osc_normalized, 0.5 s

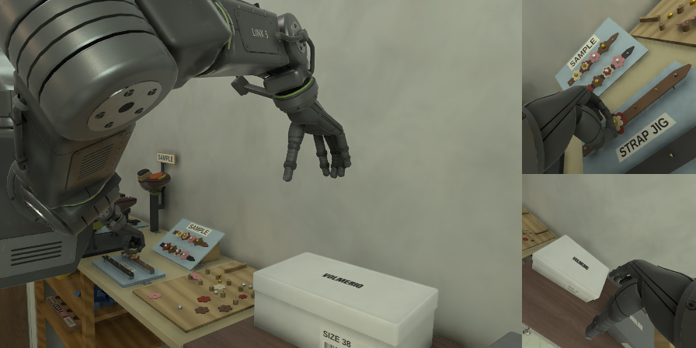R 372 -372 419, 0 0 -100, 100 0 0, 81, tips 13 -10 103, 18 89 104, 3 90 105, -11 90 102, -24 88 86. L 476 469 41, 0 0 -100, -100 1 0, 0, tips 14 -34 90, 16 -43 91, 6 -37 62, -8 -34 55, -18 -33 50. Base. Camera -104 -767 494, 68 72 -13, 73 -68 2

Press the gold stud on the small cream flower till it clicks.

[-0.011, -0.012, 0.000, 0.000, 0.000, 0.000, -1.00, 0.000, 0.000, 0.000, 0.000, 0.000, 0.000, 0.000, 0.000, 0.000, 0.000, 0.000, 0.000, 0.000, 0.000, 0.000, -0.012, 0.001, -0.073, 0.003, -0.002, 0.000, 1.00, 0.012, -0.100, -0.071, 0.022, 0.086, -0.075, 0.001, -0.001, -0.032, 0.000, 0.000, -0.020, 0.004, -0.007, -0.018, 0.000, 0.000, 0.000]
